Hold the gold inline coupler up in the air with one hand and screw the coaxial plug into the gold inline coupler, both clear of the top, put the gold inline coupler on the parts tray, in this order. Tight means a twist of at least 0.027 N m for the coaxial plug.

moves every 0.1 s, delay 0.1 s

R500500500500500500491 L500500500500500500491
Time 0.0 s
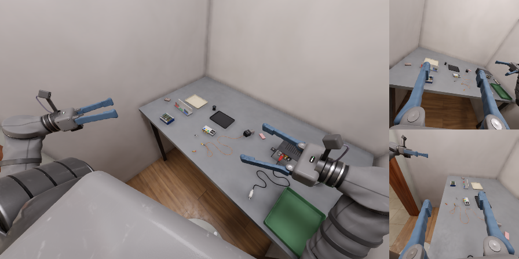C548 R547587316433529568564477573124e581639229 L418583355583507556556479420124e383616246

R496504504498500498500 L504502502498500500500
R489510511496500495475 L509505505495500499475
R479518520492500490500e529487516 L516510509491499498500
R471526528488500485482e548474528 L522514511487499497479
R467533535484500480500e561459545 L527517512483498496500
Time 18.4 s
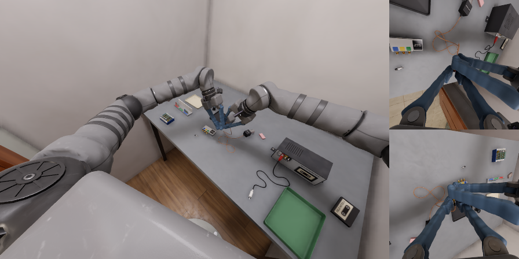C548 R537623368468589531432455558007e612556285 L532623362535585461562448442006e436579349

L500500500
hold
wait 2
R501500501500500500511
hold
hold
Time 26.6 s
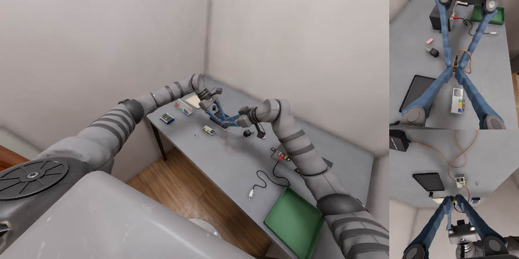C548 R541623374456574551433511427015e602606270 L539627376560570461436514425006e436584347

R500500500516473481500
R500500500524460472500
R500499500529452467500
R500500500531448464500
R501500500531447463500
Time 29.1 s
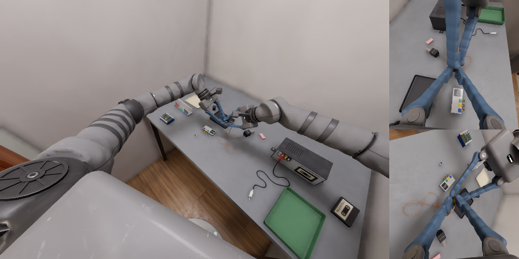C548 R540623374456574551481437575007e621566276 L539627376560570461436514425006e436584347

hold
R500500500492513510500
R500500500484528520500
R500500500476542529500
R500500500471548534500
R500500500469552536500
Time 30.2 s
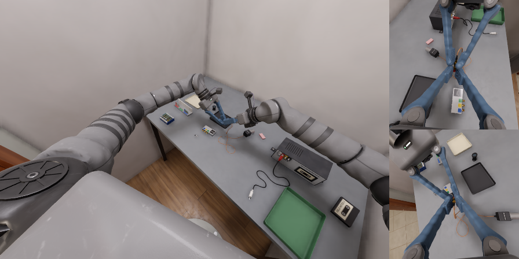C548 R541623374456574551590536525007e618581273 L539627376560570461436514425006e436584347

R500500500469553538500
R500500500469553538500
R500500500469553537500
R500500500468554537500
R500500500468554537500
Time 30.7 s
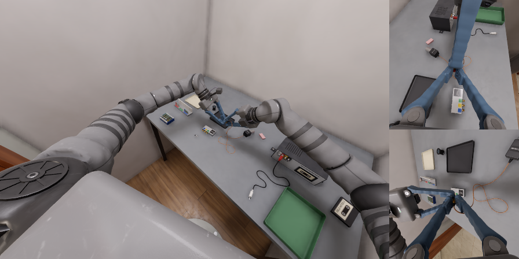C548 R541623374456574551549567445007e614592272 L539627376560570461436514425006e436584347

R500500500468554538500
R500500500468554538500
R500500500469553537500
R500500500471549534500
R500500500475542530508
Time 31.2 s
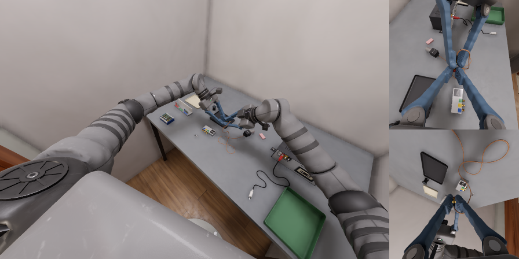C548 R541623374456574551450527418007e606602271 L539627376560570461436514425006e436584347

R500500500484528520500
R500500500492514510500
hold
R499500500501498499500
R500500500508486491500
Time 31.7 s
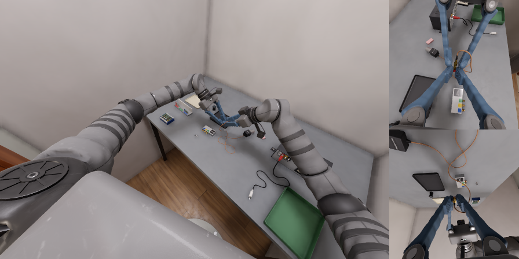C548 R540623374456574551434512426015e603606270 L539627376560570461436514425006e436584347

R500500500516472481500
R500500500524460472500
R500500500529452466500
R500500500531448463500
R501500499531446462500
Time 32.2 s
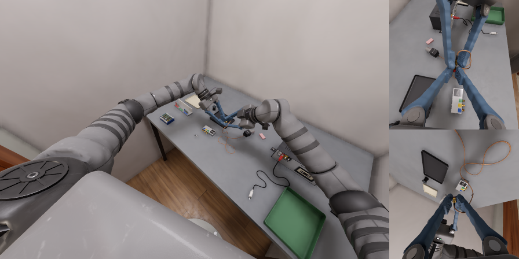C548 R540623374456574551505559419015e610598271 L539627376560570461436514425006e436584347

R500500500531446463500
R501500500531446463500
R500500500532446463500
R501500500532446463500
R500500499532446463500
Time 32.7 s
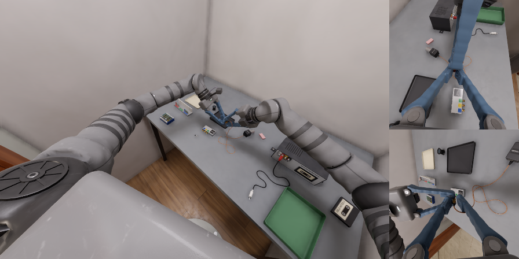C548 R540624374456574551582556491015e616587273 L539627376560570461436514425006e436584347

R500499500531446462500
R500499500531446462500
R500499500531446462500
R501500500531446463500
R500500500532446463500
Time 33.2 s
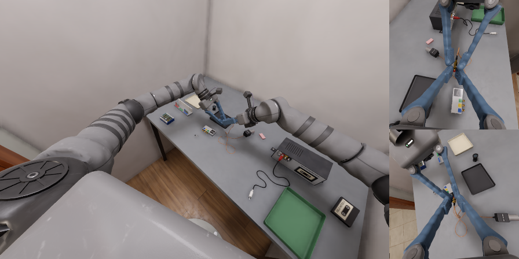C548 R541623374457574551575498566015e619576274 L539627376560570461436514425006e436584347

R500500500532446463500
R500500500531446463500
R500500500528450465500
R500500500525457470491
R500500500516472480500
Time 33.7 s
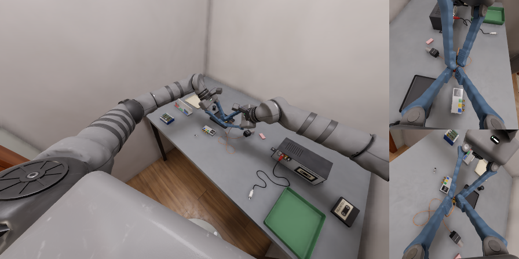C548 R540623374456574551495441581015e621567276 L539627376560570461436514425006e436584347

R500500500508486490500
R500500500
hold
hold
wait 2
R500500500492513510500 L500500500
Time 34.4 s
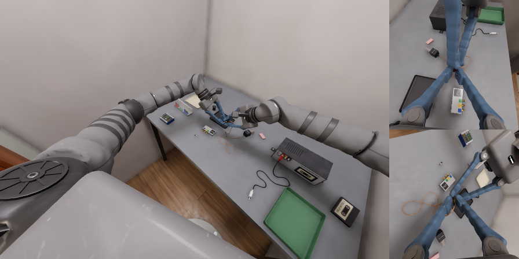C548 R541623374457574551480437575007e621565276 L539627376561570461436514425006e436584347

R500500500484528520500
R500500500476542529500
R500500500472549534500
R500500500470552536500
R500500500469553537500
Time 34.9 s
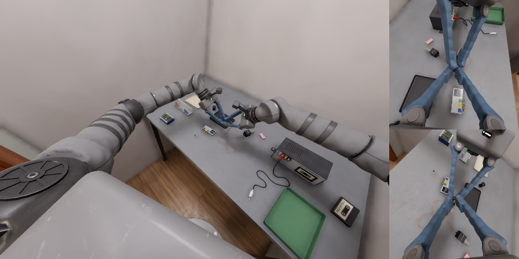C548 R540623374457574551539464585007e620572275 L539627376560570461436514425006e436584347

R500500500468554538500
R500500500469554538500
R500500500469554538500
R500500500469554537500
R500500500469554538500
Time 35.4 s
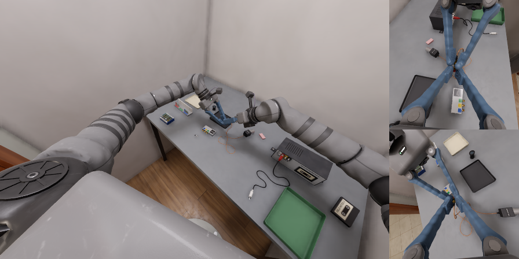C548 R541623374456574551590535526007e618583273 L539627376560570461436514425006e436584347

R500500500469554538500
R500500500469554538500
R500500500468554537500
R500500500468554537500
R500500500469553537500
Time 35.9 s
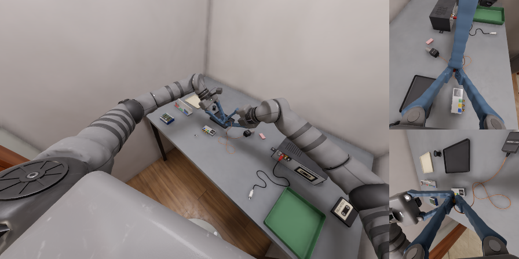C548 R540623374457574551533566432007e612593272 L539627376560570461436514425006e436584347

R500500500472549535500
R500500500476543530508
R500500500483528520500
hold
R500500500497504503500
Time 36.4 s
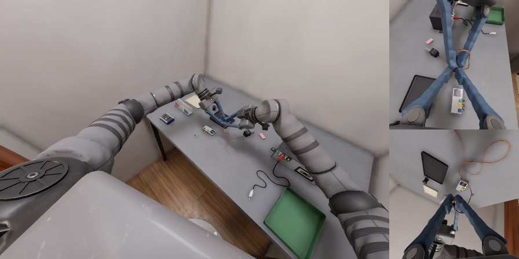C548 R541623374456574551468540414007e607601271 L539627376560570461436514425006e436584347

L501500500500501500500
hold
R500500500501498498500
R500500500508487491500
R500500500516474482500
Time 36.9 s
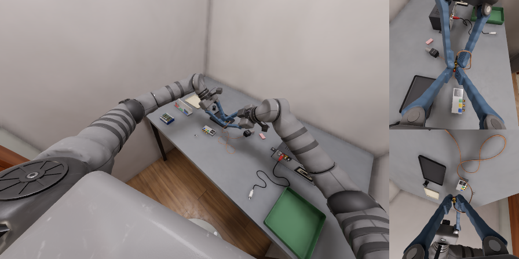C548 R541623374456574551468540414015e607600271 L539627376560570461435514425006e437583347

R500500500523461473500
R500499500527454468500
R500500500529450465500
R501500499529449465500
R500500499530448465500
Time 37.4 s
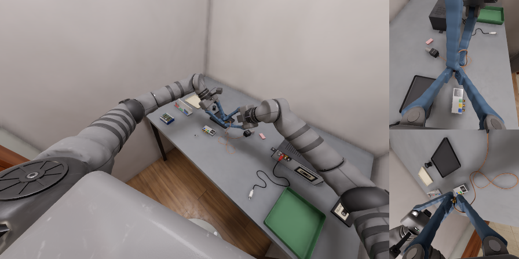C548 R540623374456574551549567445015e614591272 L539627376560570461435514425006e437583347

R500500500530448465500
R500500500530448464500
R501499500530449464500
R501499500530449464500
R500500500530449465500
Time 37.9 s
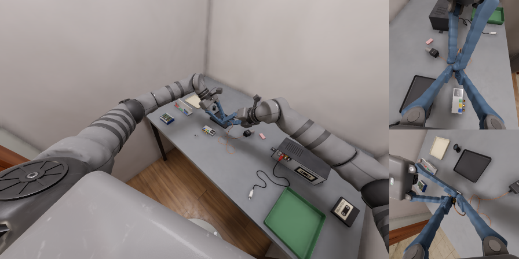C548 R541623374456574551590532530015e618581273 L539627376560570461435514425006e437583347

R500500500530448465500
R500500500529448464500
R500500500530448464500
R500500500530449464500
R500500499530449465500
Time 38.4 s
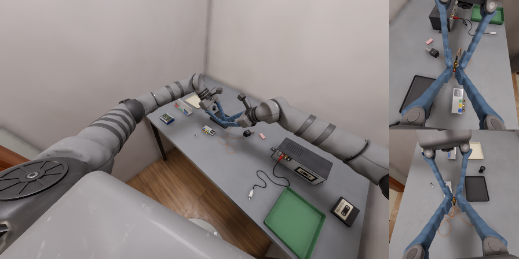C548 R541624374456574551539465585015e620571275 L539627376560570461435514425006e437583347

R500499499530449464500
R500500500530448464500
R500500500530448464500
R500500500529448464500
R500500500530449464500
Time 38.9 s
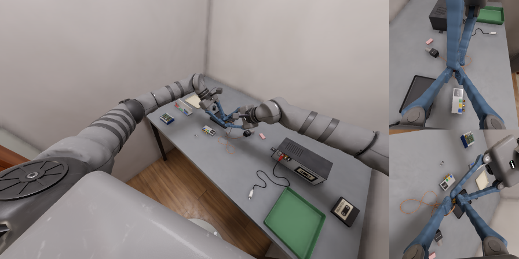C548 R540623374456574551457433560015e621562276 L539627376560570461435514425006e437583347

R500500500530449464500
R500500500529449465500
R500500500527453467500
R501500500524459472491
R500500500516473481500
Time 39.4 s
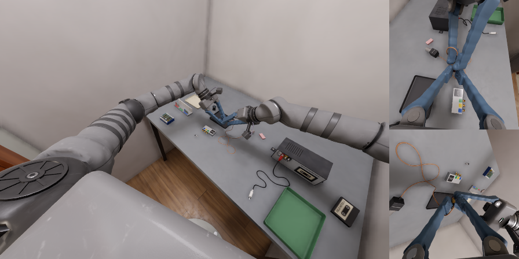C548 R540623374456574551410461480015e620555278 L539627376560570461435514425006e437583347

hold
hold
hold
hold
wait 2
R500500500492513509500
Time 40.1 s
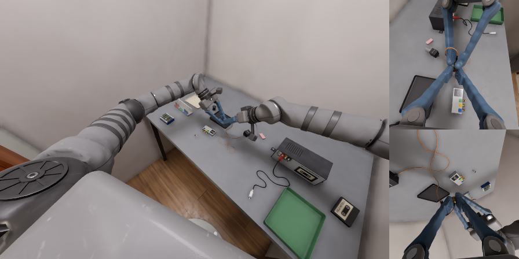C548 R541623374456574551411474461007e620554278 L539627376560570461435514425006e437583347

R500500500484527519500
R500500500476541529500 L500500500
R500500500472548534500
R500500500469552536500
R500500500468553537500
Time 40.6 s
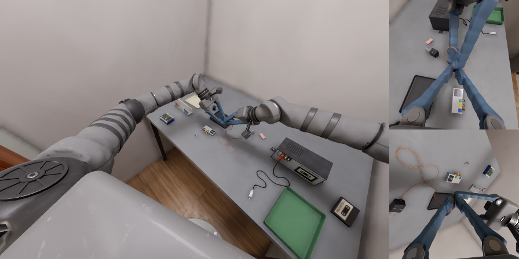C548 R541623374456574551421441517007e621559277 L539627376560570461435514425006e437583347

R500500500469554538500
R500500500469554538500
R500500499469554538500
R500500500468553537500
R500500500469553537500 L500500500
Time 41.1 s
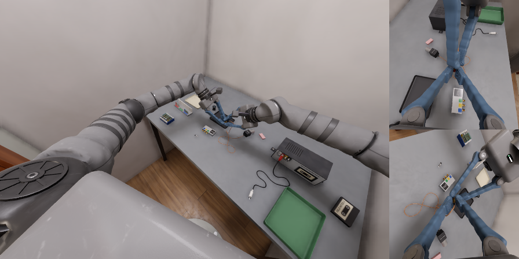C548 R541623374456574551512449585007e621568276 L539627376560570461435514425006e437583347

R500500500469554537500
R500500500469554537500
R500500500469554538500
R500501500469554538500
R500501500469554538500
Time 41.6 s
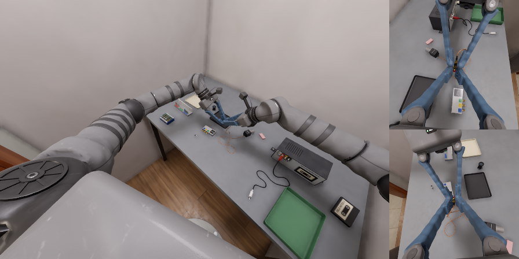C548 R541623374456574551581508558007e619578274 L539627376560570461435514425006e437583347

R500500500468553537500
R500500500468553537500
R500500500469553537500
R500500500469553537500
R500500500471549534500
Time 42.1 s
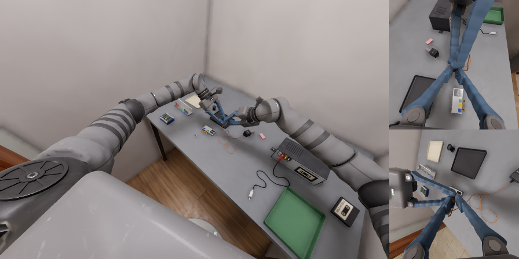C548 R541623374456574551572563470007e615589272 L539627376560570461435514425006e437583347

R500500500474544530500
R500500500481533523500
R500500500487523516500
R500500500493513509500
hold
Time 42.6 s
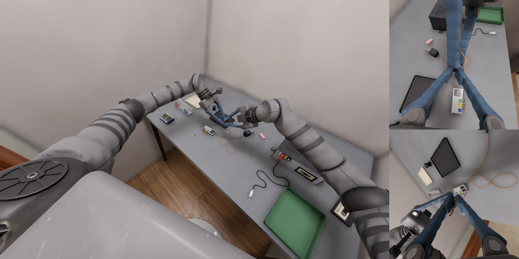C548 R541623374456574551515562423007e612595272 L539627376560570461435514425006e437583347

hold
hold
hold
R500500500500500500508
hold
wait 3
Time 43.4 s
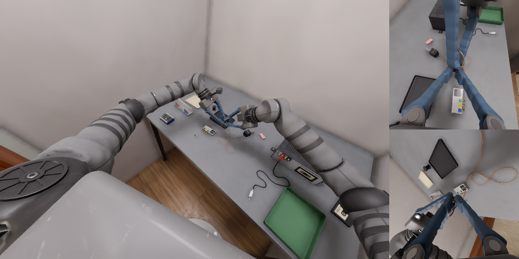C548 R541623374456574551514562423010e611595271 L539627376560570461435514425006e437583347

hold
hold
hold
hold
hold
R501497498504493496510
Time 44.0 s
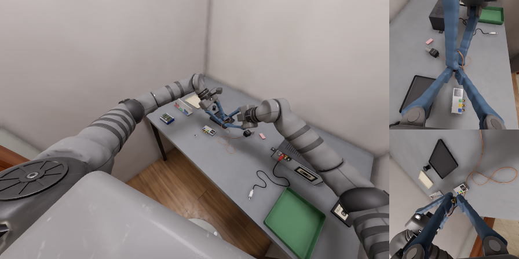C548 R541623374456574551514562422015e611595271 L539627376560570461435514425006e437583347

R503494496508486491518
R506489493514476483500
R508486491518469478527
R509482489522463474500 L500500504
R511480488523459472514 L500500509501500500500
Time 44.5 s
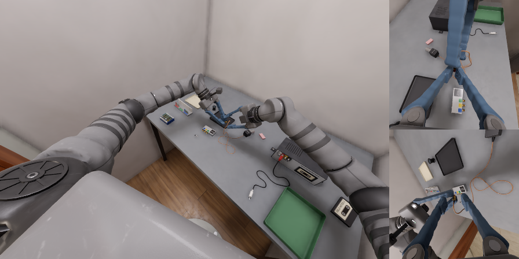C548 R543619372456574551548567443044e618588270 L539627376560570461435514425006e437583347

R511476487524457471500 L501501518506502501500
R512474487525456470512 L502503525512505503500
R512470487525456470500 L503504532518508504500
R512466486525457470500 L505505536524512506500
R512462487523460473500 L506508542529515508500
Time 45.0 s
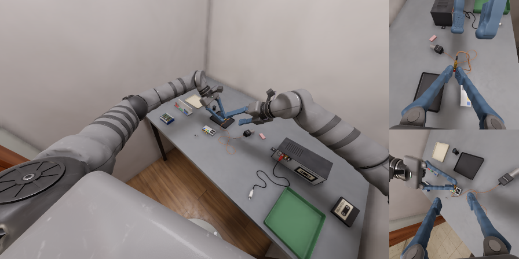C548 R548607366456574551590539521070e627574267 L540629387554578470428524435006e444577350

R512458487520464476500 L508511545533519510500
R512456489515472481500 L509514547534521513500
R509456491511480486500 L509517546534523515500
R506466495506489492500 L509521543533525518500
R503479497503495497500 L509525540531526519500
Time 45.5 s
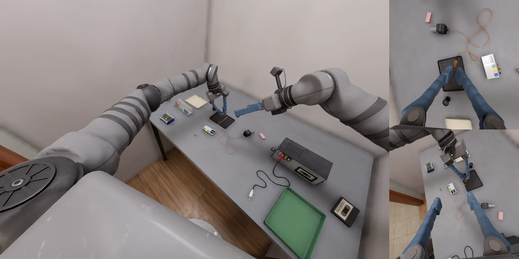C548 R553590361456574551580507559070e632559264 L543634405535594495410532471006e462568350

L508528533526524519500
L506529525521519517500
L504526516513512512500
L502522509507506506500
L501514503
